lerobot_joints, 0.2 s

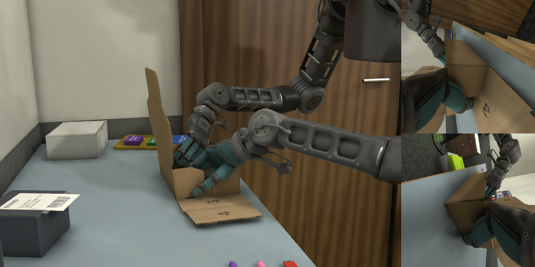R joints 10 29 -33 106 59 -52 -93, 496 -63 21, 64 18 -75, -28 96 -1, 4, tips 13 37 123, 21 55 123, 4 56 123, -13 56 121. L joints -11 36 -32 125 2 -41 -37, 440 135 21, 70 24 -68, -31 95 2, 1, tips 15 -37 124, 23 -53 124, 4 -54 124, -12 -53 122. Torso joints 418. Base. Camera 366 1053 349, 6 -97 -21, -100 -6 -2
{"right_j1.pos": 10.2, "right_j2.pos": 28.9, "right_j3.pos": -32.9, "right_j4.pos": 105.7, "right_j5.pos": 58.8, "right_j6.pos": -51.8, "right_j7.pos": -93.0, "right_grip.pos": 4, "right_thumb_x.pos": 13.4, "right_thumb_y.pos": 36.6, "right_thumb_z.pos": 123.4, "right_index_x.pos": 20.8, "right_index_y.pos": 54.9, "right_index_z.pos": 123.0, "right_middle_x.pos": 4.2, "right_middle_y.pos": 56.0, "right_middle_z.pos": 123.0, "right_ring_x.pos": -12.7, "right_ring_y.pos": 56.0, "right_ring_z.pos": 121.2, "left_j1.pos": -10.8, "left_j2.pos": 35.8, "left_j3.pos": -31.9, "left_j4.pos": 124.7, "left_j5.pos": 2.4, "left_j6.pos": -40.8, "left_j7.pos": -37.1, "left_grip.pos": 1, "left_thumb_x.pos": 15.1, "left_thumb_y.pos": -37.4, "left_thumb_z.pos": 123.7, "left_index_x.pos": 23.2, "left_index_y.pos": -53.3, "left_index_z.pos": 123.9, "left_middle_x.pos": 3.6, "left_middle_y.pos": -54.1, "left_middle_z.pos": 123.6, "left_ring_x.pos": -11.9, "left_ring_y.pos": -53.5, "left_ring_z.pos": 121.5, "t1.pos": 417.8, "forward.pos": 0.0, "left.pos": 0.0, "turn_left.pos": 0.0}

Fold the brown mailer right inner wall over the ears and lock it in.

{"right_j1.pos": 8.4, "right_j2.pos": 29.1, "right_j3.pos": -33.3, "right_j4.pos": 103.9, "right_j5.pos": 61.7, "right_j6.pos": -47.9, "right_j7.pos": -99.4, "right_grip.pos": 0, "right_thumb_x.pos": 20.2, "right_thumb_y.pos": 72.1, "right_thumb_z.pos": 105.4, "right_index_x.pos": 19.5, "right_index_y.pos": 41.3, "right_index_z.pos": 116.9, "right_middle_x.pos": 4.3, "right_middle_y.pos": 50.2, "right_middle_z.pos": 120.8, "right_ring_x.pos": -11.7, "right_ring_y.pos": 51.0, "right_ring_z.pos": 119.2, "left_j1.pos": -11.5, "left_j2.pos": 36.0, "left_j3.pos": -31.7, "left_j4.pos": 124.9, "left_j5.pos": 1.9, "left_j6.pos": -41.0, "left_j7.pos": -37.2, "left_grip.pos": 3, "left_thumb_x.pos": 15.9, "left_thumb_y.pos": -37.1, "left_thumb_z.pos": 122.7, "left_index_x.pos": 24.0, "left_index_y.pos": -55.9, "left_index_z.pos": 124.3, "left_middle_x.pos": 3.6, "left_middle_y.pos": -55.1, "left_middle_z.pos": 123.6, "left_ring_x.pos": -11.9, "left_ring_y.pos": -55.8, "left_ring_z.pos": 121.7, "t1.pos": 416.0, "forward.pos": 0.0, "left.pos": 0.1, "turn_left.pos": 0.0}
